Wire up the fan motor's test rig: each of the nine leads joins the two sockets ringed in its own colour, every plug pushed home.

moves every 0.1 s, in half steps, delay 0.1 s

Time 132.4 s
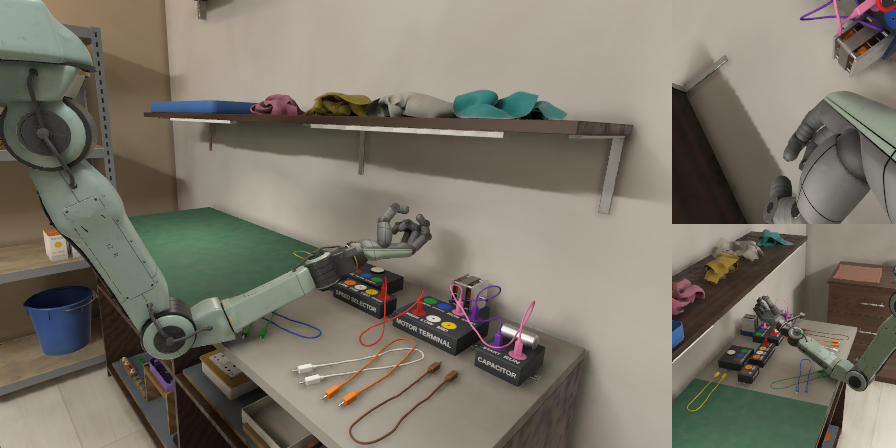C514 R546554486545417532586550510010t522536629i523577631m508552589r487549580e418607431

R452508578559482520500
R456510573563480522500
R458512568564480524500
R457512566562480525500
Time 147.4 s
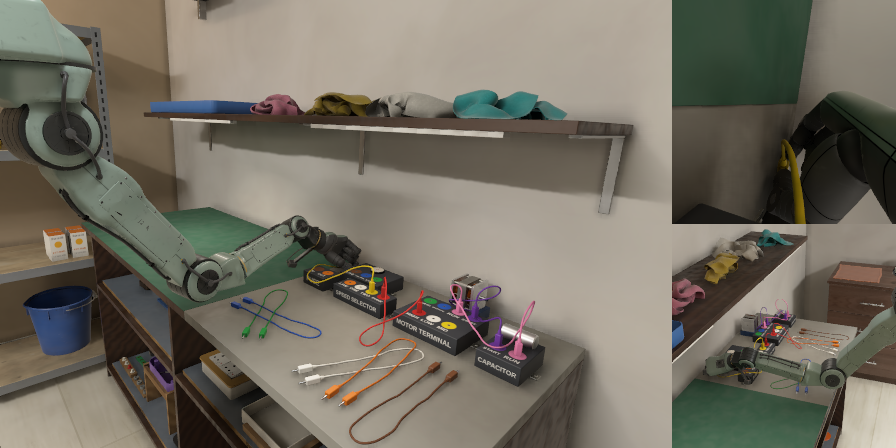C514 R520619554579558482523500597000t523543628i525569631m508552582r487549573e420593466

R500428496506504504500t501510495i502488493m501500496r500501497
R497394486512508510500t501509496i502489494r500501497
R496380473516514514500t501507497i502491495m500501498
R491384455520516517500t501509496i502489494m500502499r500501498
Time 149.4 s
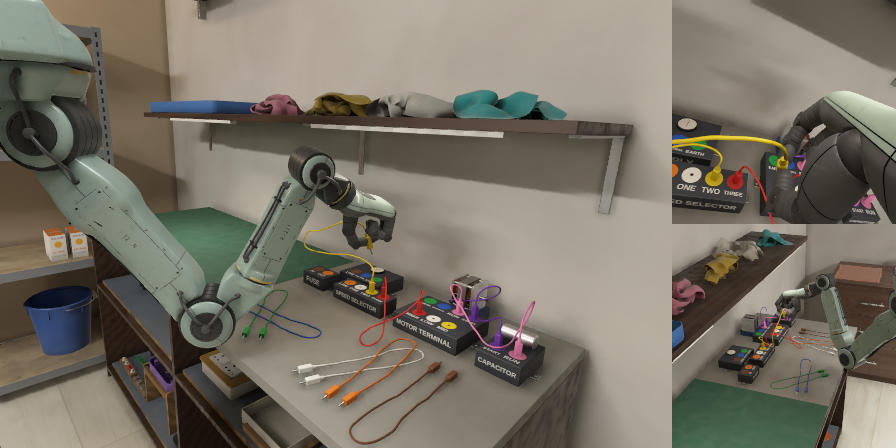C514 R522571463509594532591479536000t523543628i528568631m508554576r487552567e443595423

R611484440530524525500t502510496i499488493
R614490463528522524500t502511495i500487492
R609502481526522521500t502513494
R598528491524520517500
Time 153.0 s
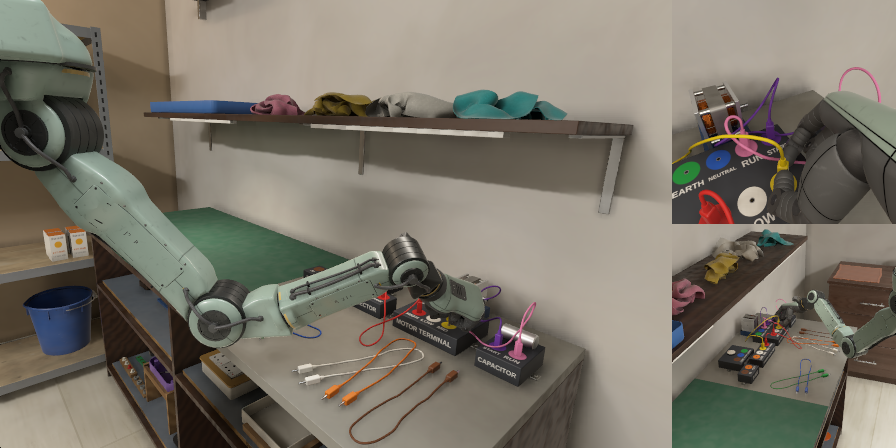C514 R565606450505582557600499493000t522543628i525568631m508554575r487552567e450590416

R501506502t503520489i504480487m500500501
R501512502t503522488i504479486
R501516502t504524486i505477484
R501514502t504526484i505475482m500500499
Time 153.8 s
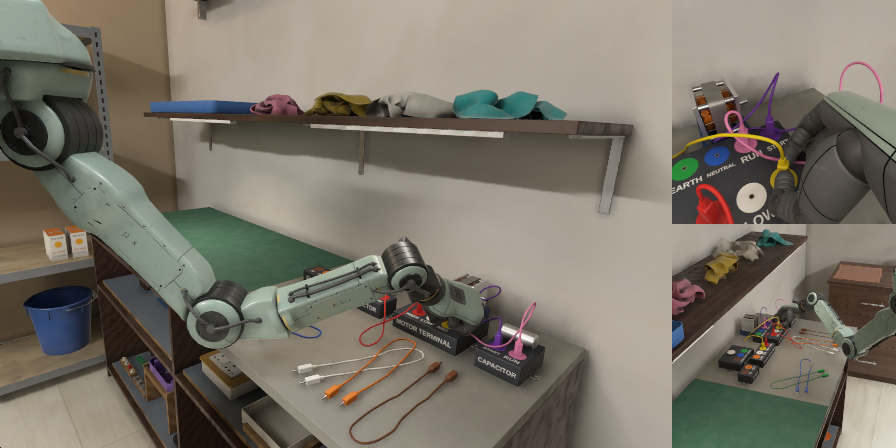C514 R565608450505582557600498493000t521543628i525568631m508554576r486552568e449590416

R499516503
hold
hold
R501508502t505524486i505476484m500500501r500500501
R503502501t503516493i502486491m500499506r500498505
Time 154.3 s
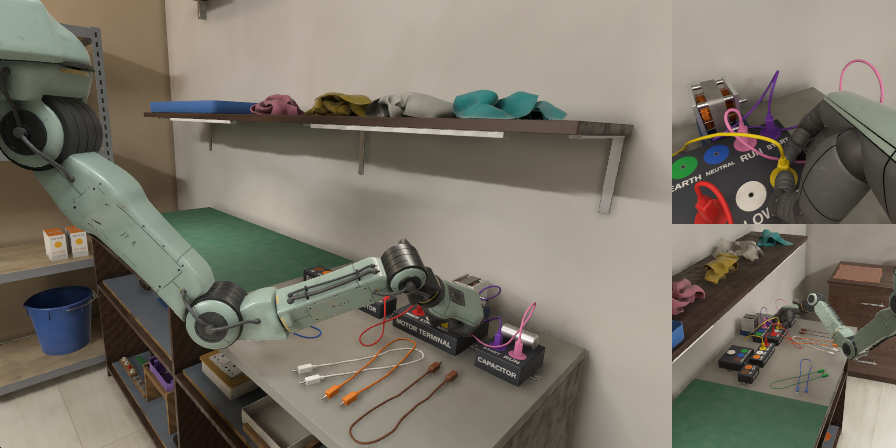C514 R565609450506582558600498493000t521543628i525568631m508554576r486552567e449590416

Rt502505499i500497498m499499510r500498506
R504498500t502500500i500502499m499501509r500497509
R504474494t502496500i499506499m500500504r500498508
R508442489500502500500t502492500i499511499m500500503r500499506
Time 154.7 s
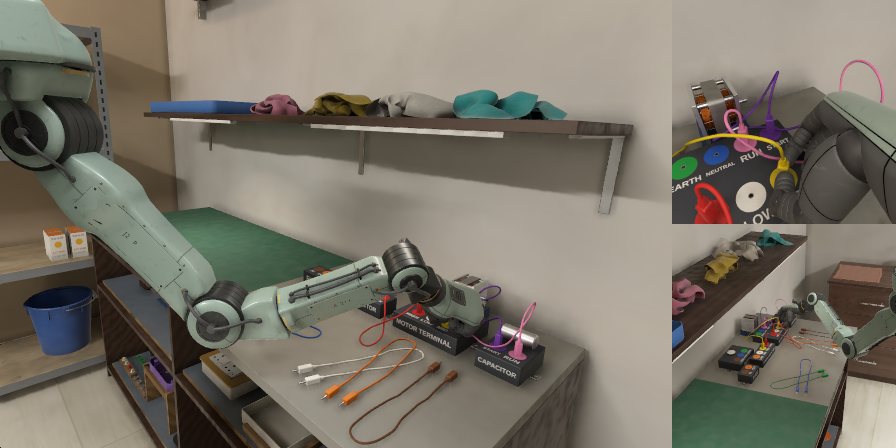C514 R565609450505582557600499493000t521542629i524569631m508553584r487549573e450590416

R522414491500518500500t501492500m500500502r500500503
R536412500501534502500t500496500i499504500m500500503
R553458525499546503500
R563514545499552503500t500502500
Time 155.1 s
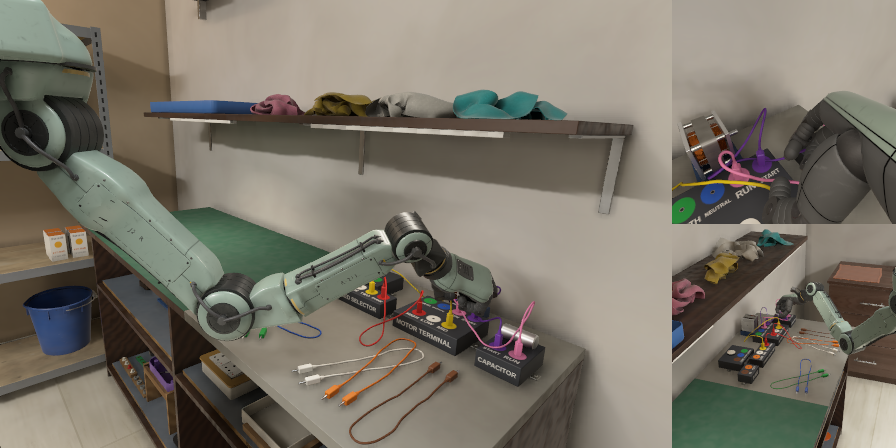C514 R570593449512581557598499480013t523534629i523579630m508553587r487548579e455585417

R547548541498538501500t500501500i500499500m500499501
R523554524500516500500
R507534510
R501512502499502498500
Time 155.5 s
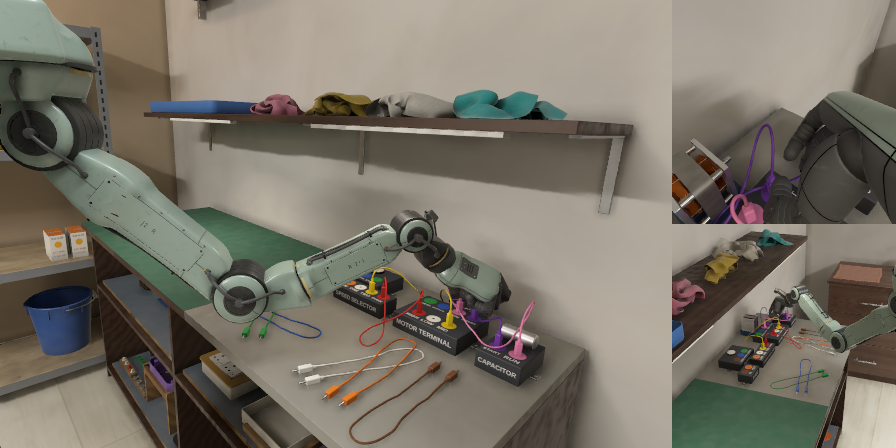C514 R581600456525582552589501455011t522535629i523578630m508552589r487548580e457583426

hold
hold
hold
R500508504
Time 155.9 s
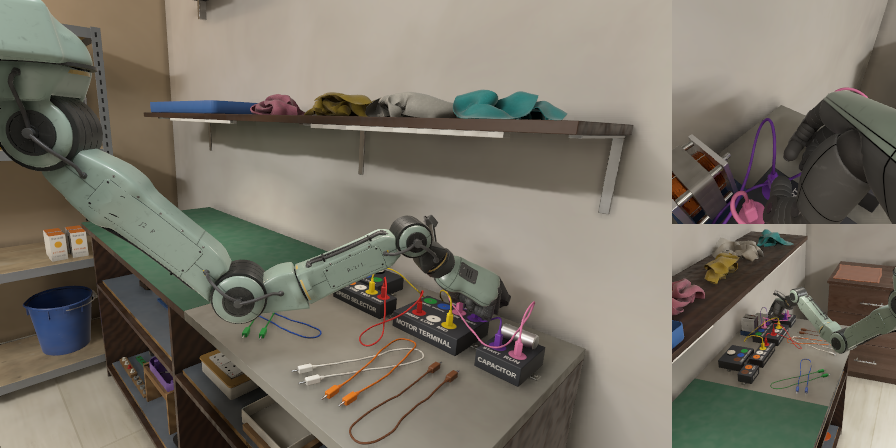C514 R581601456526582551589500454011t522535629i523578630m508552589r487548580e456583426

R502518508
R502522508
R502520508
R502520508500502500500
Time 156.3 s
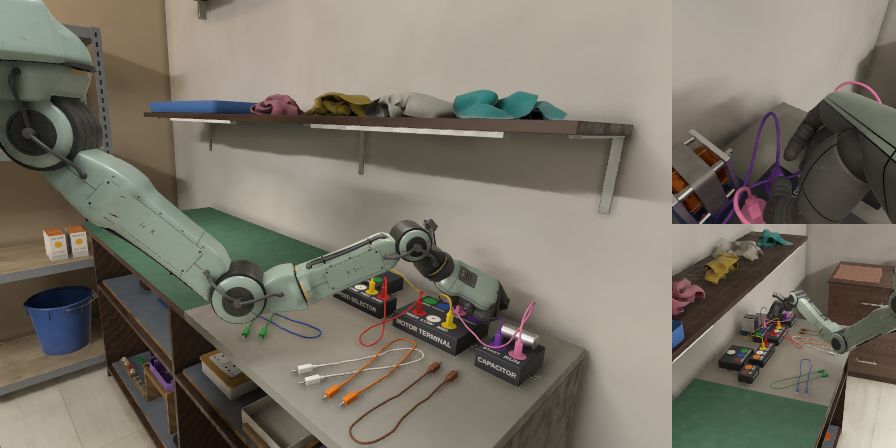C514 R581604458526582551589500455011t522535629i523578630m508552589r487548580e456584427

R502518508
R501512506
hold
R500500500
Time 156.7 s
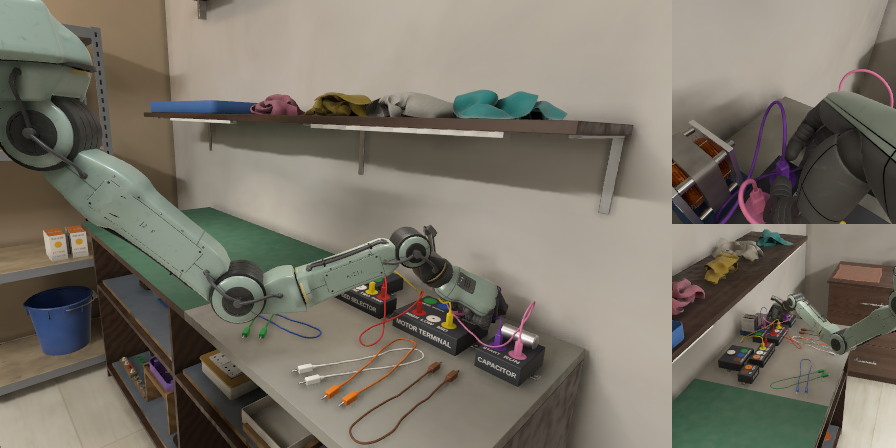C514 R582608459526582551589500454011t522535629i523578630m508552589r487548580e455584427

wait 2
R502502504t500501500i500499500
R504504507
Rt500503499i500496499m500500498r500500498
Rt500502500i500498500m500500501r500500501
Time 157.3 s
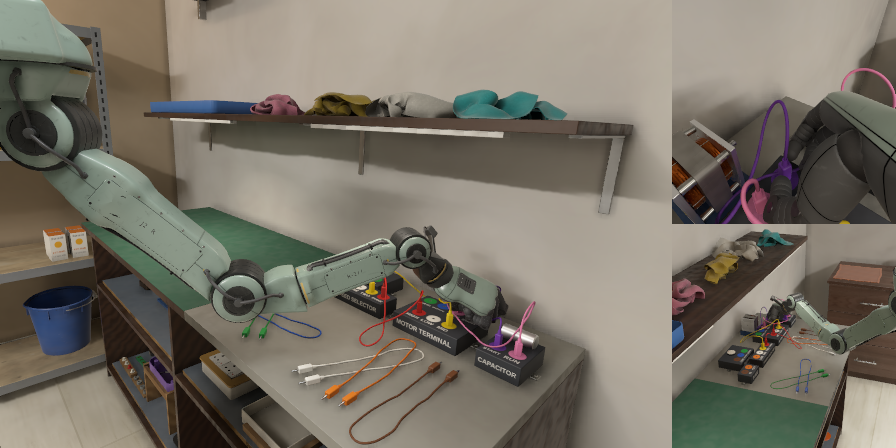C514 R582608460526582551589500454010t522536629i523577630m508552589r487548580e456583428

Rt500504500i501496500r500500501
Ri501496501r500500501
Ri501496500
Rt500497500i500498500
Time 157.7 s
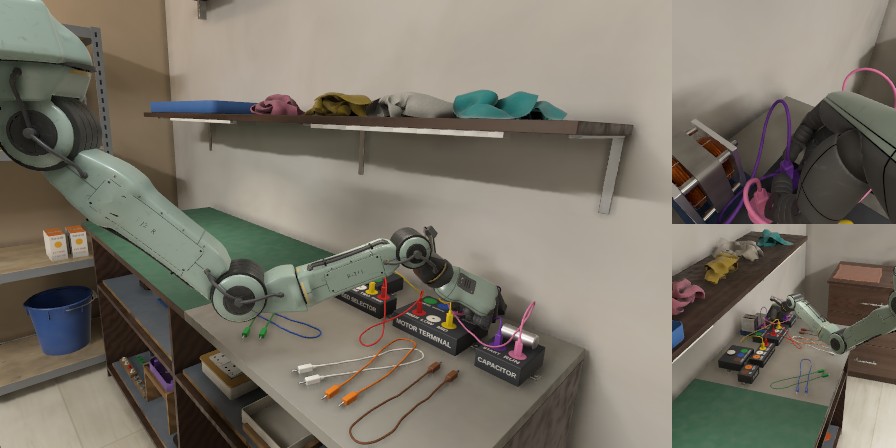C514 R582608460526582551589500454005t523539629i524573630m508552590r487548580e456583428

Rt500502498i500496498m500500499r500500499
Rt501506497i501493497m500500496r500500496
Rt501509496i502491496
Rm500500496r500500496
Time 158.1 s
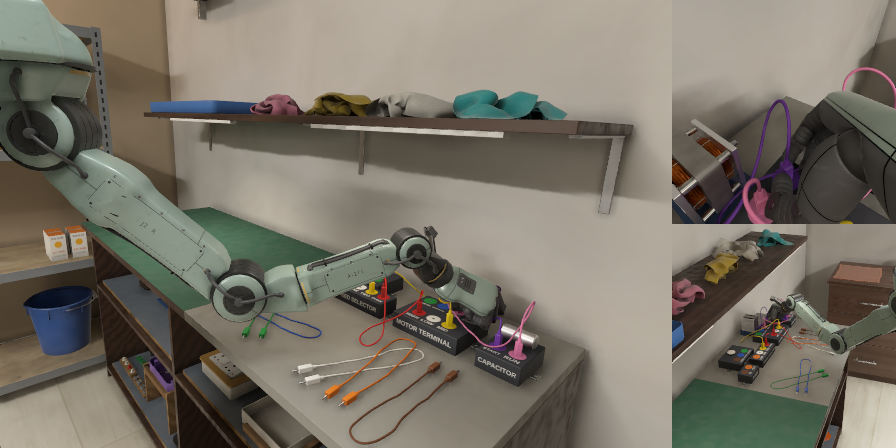C514 R582608460526582551589500454004t523539628i524571630m508552589r487548578e456583428

Rt501508497m500500496r500500497
Rm500500496r500500497
Ri500492496m500500496r500500497
Rt500509497m500500496r500501497
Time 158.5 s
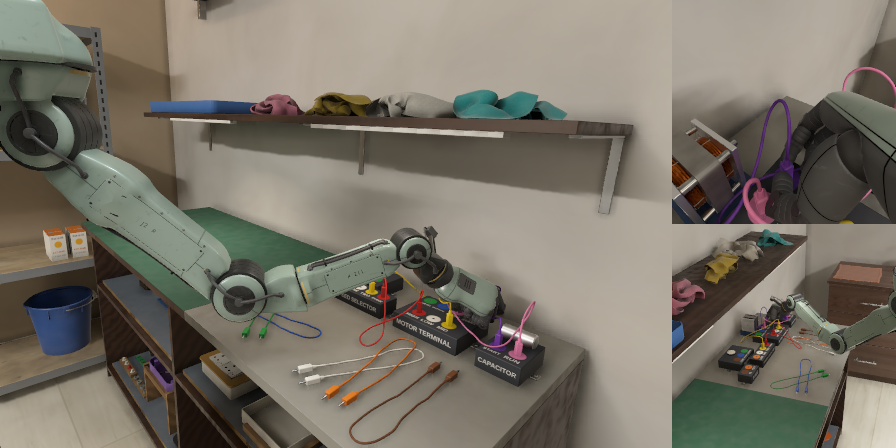C514 R582609460526582551589500454003t523540628i525570630m508552583r487548574e456583428

R500498500t501511495i501490495m500500496r500501497
R500496500t502517492i503484492r500501497
R502492499t502518491i503482490m500501497r500501498
R502486499i504482490r500501498
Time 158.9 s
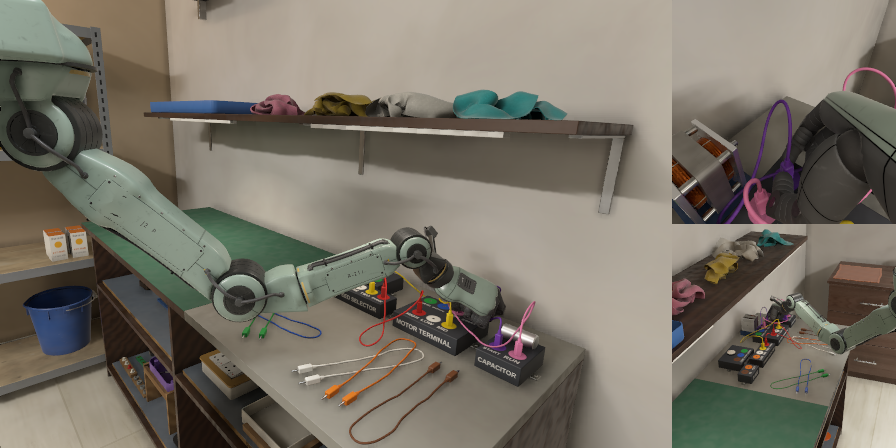C514 R582608460526582551589500454002t522540628i524570630m508552579r487549570e456583428

R502482499t503519491r500502498
R503478496i501484490m500501499
R502478495t505519491i504483490
R500474496
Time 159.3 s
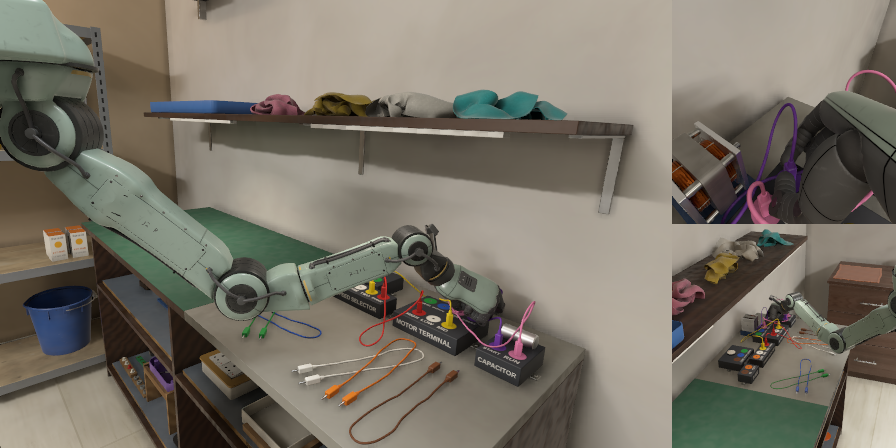C514 R582608461525582551589501454000t520542628i525568631m508553576r487551568e456583428

R500472496t505520490i504482489
R498476496
R495494498t503518491i503483490
R498498501t503514494i503487493m500500499r500501499
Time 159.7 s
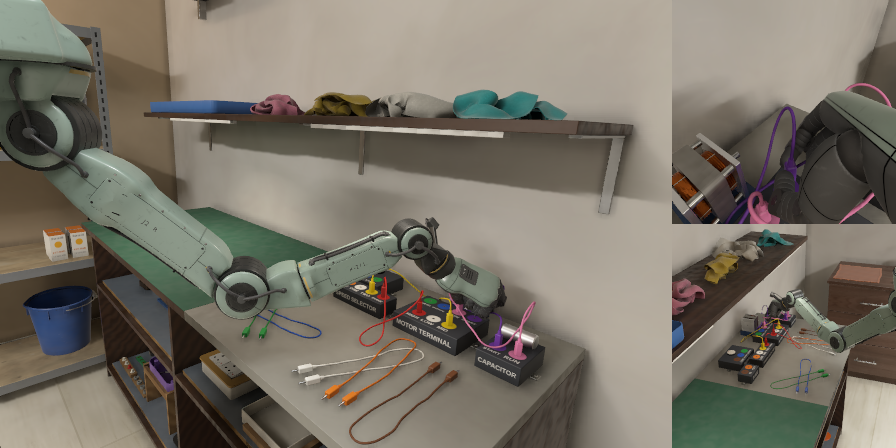C514 R582603460527582551589500454000t521543628i524568631m508554576r487552567e457582428

Rt502509496i501491495
hold
R498500501i499491495
hold
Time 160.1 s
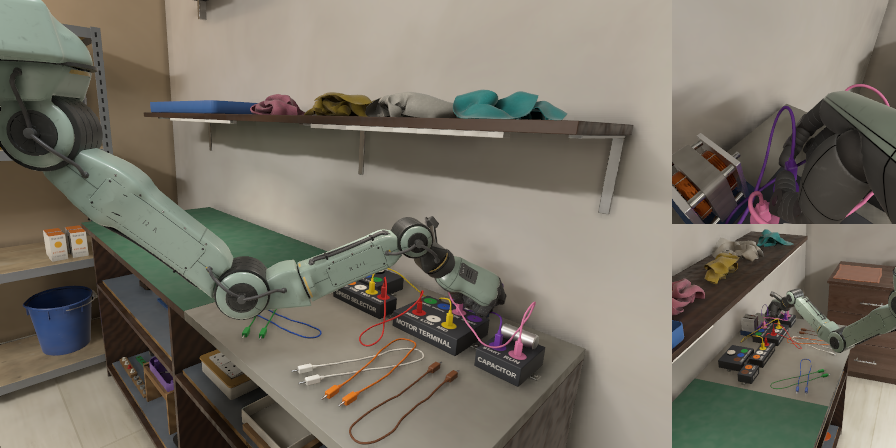C514 R582603460526582551589500454000t521542628i525568631m508554575r487553566e457582428

hold
hold
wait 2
R500500500501498502500
R504500500499490512500
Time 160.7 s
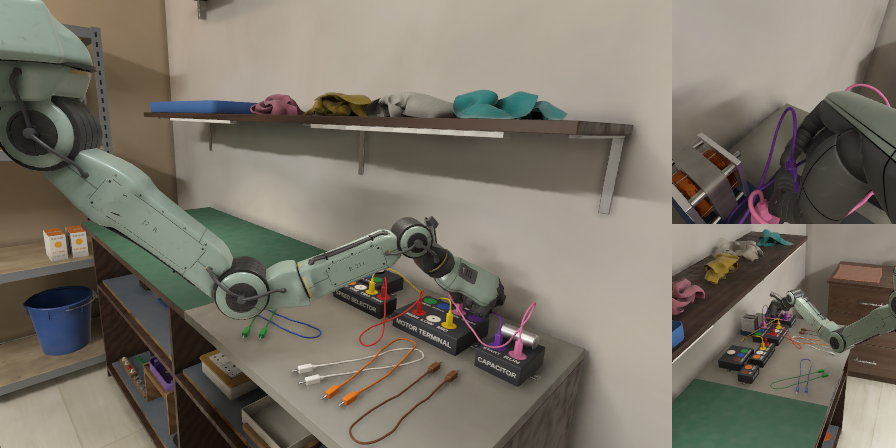C514 R582603460526582551589500454000t521542628i524568631m508554575r487553566e457582428

R508500498497482521500
R509500500498478523500t502511496i502490495r500499501
R509500500499478525500t503513494i503488493m500500501
R509498500498480523500t503514493i503486492
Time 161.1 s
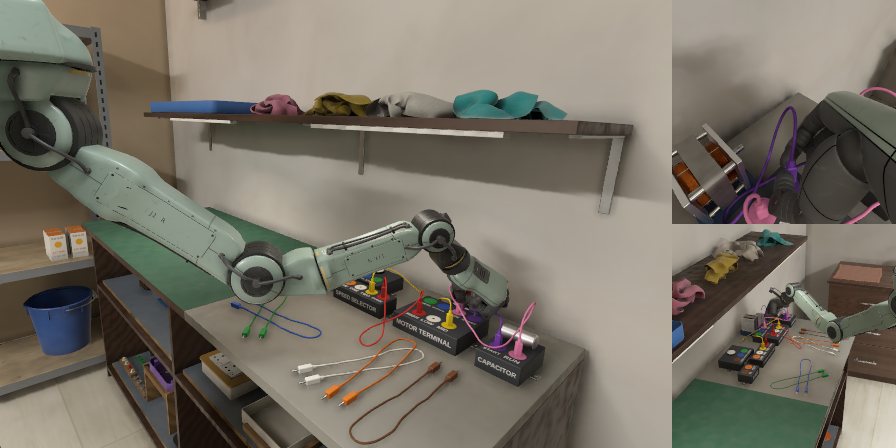C514 R583604460506585552593514466000t521542629i525568631m508554575r487552567e464574427

R507498501499480521500t503516492i502485491
R504500500499486516500t504517491i501483490
Rt504518491i499483489
R500498500t503514494i500487493
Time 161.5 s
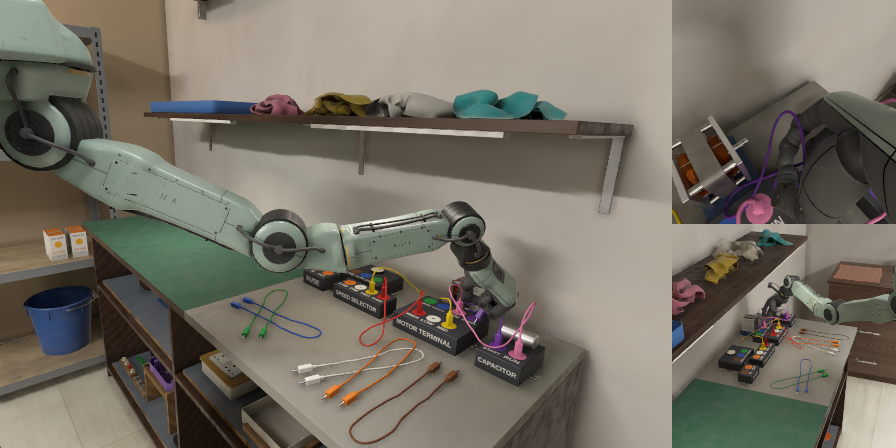C514 R584603460488585552594527478000t521549625i527561628m508554576r487552567e475557425

Rt504514493i502487492
Rt504514493i502486492
Rt505515492i503485491
hold
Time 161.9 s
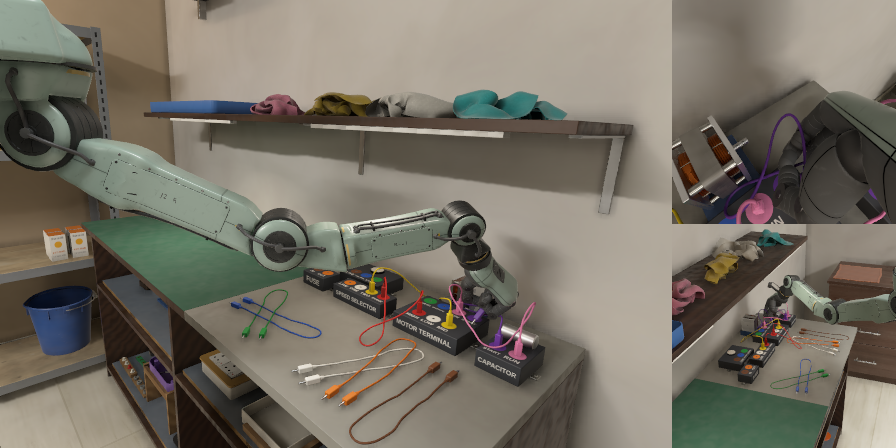C514 R583603460488585551594527477000t520549626i526561629m508554576r487552567e475557425

R502498499500502500500t505515492i503486491
R507494492497508499500t504509496i502493495m500499503r500499504
R513492487496514500500t503502500i500500499m500496507r500499506
R514494488493520499500t502494502i499508501m500498510r500496509
